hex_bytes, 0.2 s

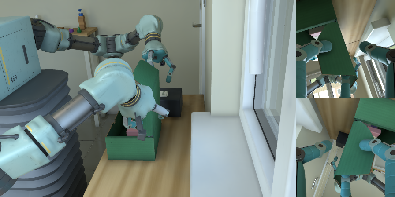R -24 366 748, 25 66 71, -91 -9 41, 55, tips 0 -35 146, 31 17 146, -31 18 146. L 9 364 1007, 5 66 -75, 98 10 15, 56, tips 0 36 147, 31 -17 146, -31 -18 147. Base. Camera 1319, -3 40 92, 100 7 0

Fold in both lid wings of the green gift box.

7FD82E81089F7CD8EB9D68008008007F48077FD8008008008027CB80E7587DC71E9D0800800800800800800800800800800800800
